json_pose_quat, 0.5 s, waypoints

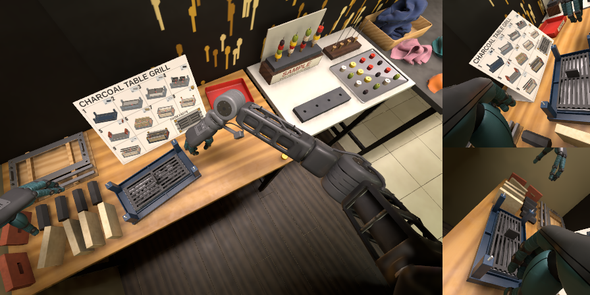R 516 3 163, 2 2 -100, -17 99 1, 20, tips 15 29 124, 24 65 125, 6 64 125, -10 40 66. L 382 444 243, 0 0 -100, -91 42 0, 96, tips 15 12 123, 21 -106 124, 4 -106 125, -13 -107 122. Base. Head -11 66. Camera 218 -11 824, 40 -8 -91, -20 -98 0
{"right": {"position": [0.516, 0.003, 0.163], "rotation": [0.010, -0.083, 0.996, 0.008], "gripper": 0.020, "thumb": [0.015, 0.029, 0.124], "index": [0.024, 0.065, 0.125], "middle": [0.006, 0.064, 0.125], "ring": [-0.010, 0.040, 0.066]}, "left": {"position": [0.382, 0.444, 0.243], "rotation": [0.001, 0.538, -0.843, -0.002], "gripper": 0.096, "thumb": [0.015, 0.012, 0.123], "index": [0.021, -0.106, 0.124], "middle": [0.004, -0.106, 0.125], "ring": [-0.013, -0.107, 0.122]}, "base": [0.000, 0.000, 0.000], "head": [-0.197, 1.154]}

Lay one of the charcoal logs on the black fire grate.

{"right": {"position": [0.515, 0.003, 0.163], "rotation": [0.009, -0.083, 0.996, 0.007], "thumb": [0.016, 0.029, 0.125], "middle": [0.005, 0.064, 0.125]}, "left": {"position": [0.381, 0.444, 0.243], "rotation": [0.000, 0.538, -0.843, -0.001]}, "base": [-0.006, 0.022, -0.257]}
